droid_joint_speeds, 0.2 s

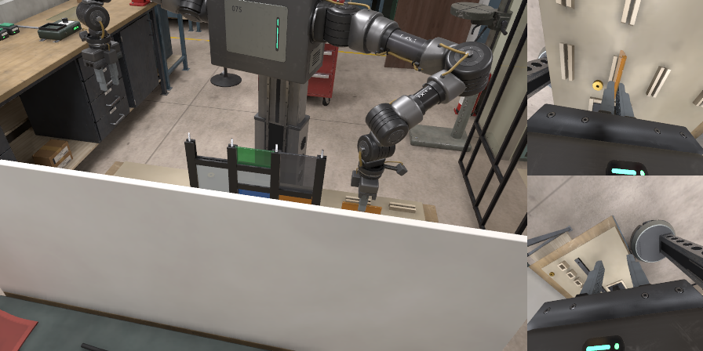R joints 130 57 -124 128 -78 17 67, 410 -380 1186, 1 0 -100, -100 1 -1, 41. L joints 90 73 -121 119 -62 -14 57, 348 461 959, 0 0 -100, 97 25 0, 5. Torso joints 884. Base. Camera 1230 564 1722, -71 -34 -62, -44 90 1

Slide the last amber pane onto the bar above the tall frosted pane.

[0.00, 0.01, 0.00, 0.01, 0.00, 0.00, 0.00, 0.63, 0.46, 0.13, 0.20, 0.37, -0.59, 0.28, 0.34, 1.00, 0.001, 0.000, 0.000, 0.00]
